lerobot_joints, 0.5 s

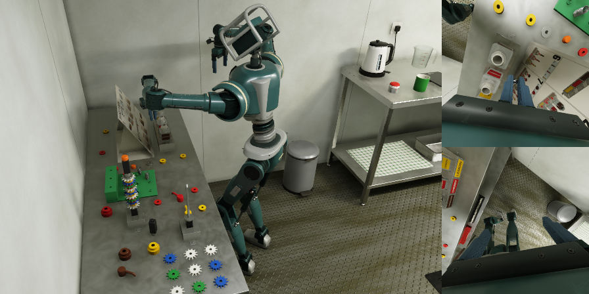R joints 128 59 -102 121 -63 98 -118, 345 -233 353, 0 0 -100, 0 -100 0, 110. L joints 99 39 -104 90 -83 82 16, 508 199 190, -1 0 -100, 54 84 0, 10. Torso joints 428. Base. Camera -648 1525 1157, 41 -72 -56, -87 -49 0
{"right_j1.pos": 128.4, "right_j2.pos": 59.2, "right_j3.pos": -102.1, "right_j4.pos": 121.2, "right_j5.pos": -62.6, "right_j6.pos": 98.2, "right_j7.pos": -118.1, "right_grip.pos": 100, "left_j1.pos": 99.1, "left_j2.pos": 39.2, "left_j3.pos": -104.2, "left_j4.pos": 89.7, "left_j5.pos": -82.7, "left_j6.pos": 82.1, "left_j7.pos": 16.3, "left_grip.pos": 9, "t1.pos": 428.4, "forward.pos": 0.0, "left.pos": 0.0, "turn_left.pos": 0.0}

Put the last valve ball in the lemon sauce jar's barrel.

{"right_j1.pos": 128.4, "right_j2.pos": 59.3, "right_j3.pos": -102.1, "right_j4.pos": 121.2, "right_j5.pos": -62.5, "right_j6.pos": 98.2, "right_j7.pos": -118.2, "right_grip.pos": 100, "left_j1.pos": 95.0, "left_j2.pos": 15.7, "left_j3.pos": -101.4, "left_j4.pos": 64.1, "left_j5.pos": -81.1, "left_j6.pos": 83.2, "left_j7.pos": 14.7, "left_grip.pos": 7, "t1.pos": 428.3, "forward.pos": 0.0, "left.pos": 0.0, "turn_left.pos": 0.0}
